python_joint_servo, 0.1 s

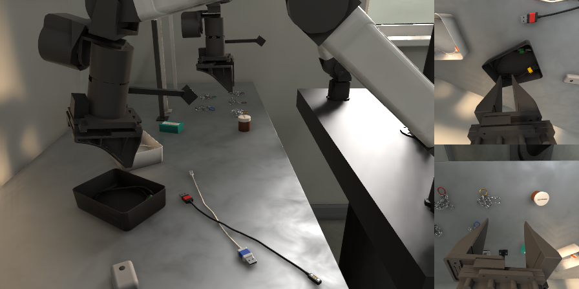R joints 4 25 89 67 88 7, 391 -265 109, -2 2 -100, 5 100 2, 75. L joints 5 49 54 61 88 41, 560 217 93, 27 -6 -96, -55 81 -20, 21. Camera 368 718 335, 7 -92 -39, -100 -6 -2
right.servo_j([0.075, 0.442, 1.554, 1.164, 1.545, 0.120])
right.gripper.move(0.075)
left.servo_j([0.096, 0.851, 0.951, 1.060, 1.537, 0.712])
left.gripper.move(0.021)

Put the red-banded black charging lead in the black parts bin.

left.servo_j([0.093, 0.745, 1.130, 1.042, 1.542, 0.489])
